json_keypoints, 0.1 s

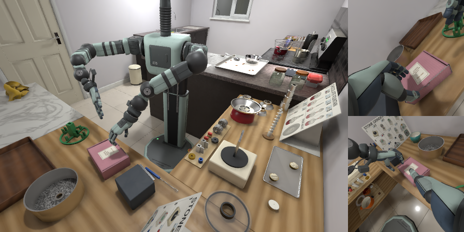R 472 -113 210, -49 72 -50, 83 22 -51, 24, tips 47 87 62, 22 118 84, 4 129 86, -15 122 82. L 595 36 127, 0 -16 -99, -93 37 -6, 50, tips 12 -8 105, 18 -71 105, 3 -71 106, -10 -71 102. Base. Camera 982 495 651, -74 -34 -58, -43 90 2
{"right": {"points": [530.8, -199.4, 269.5, 453.6, -118.3, 221.1, 490.0, -108.7, 199.0], "thumb": [47.1, 87.3, 62.2], "index": [22.1, 118.3, 84.3], "middle": [3.5, 128.7, 85.9], "ring": [-14.7, 121.7, 82.0]}, "left": {"points": [596.0, 55.5, 245.4, 563.0, 49.1, 125.0, 627.8, 23.2, 128.9], "thumb": [12.2, -8.3, 104.8], "index": [17.7, -70.7, 105.1], "middle": [3.5, -70.9, 105.5], "ring": [-10.2, -71.1, 101.7]}, "base": [0.0, 0.0, 0.000]}

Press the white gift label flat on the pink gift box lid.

{"right": {"points": [531.1, -199.9, 269.1, 454.0, -118.7, 220.7, 490.1, -109.1, 198.7], "thumb": [47.1, 87.3, 62.1], "index": [22.9, 120.2, 81.6], "middle": [3.5, 128.6, 86.4], "ring": [-14.6, 121.7, 82.0]}, "left": {"points": [584.9, 97.7, 265.1, 561.1, 76.7, 144.2, 625.0, 50.7, 156.4], "thumb": [12.2, -9.2, 104.8], "index": [17.7, -70.8, 105.1], "middle": [3.5, -71.2, 105.1], "ring": [-10.1, -71.3, 101.7]}}
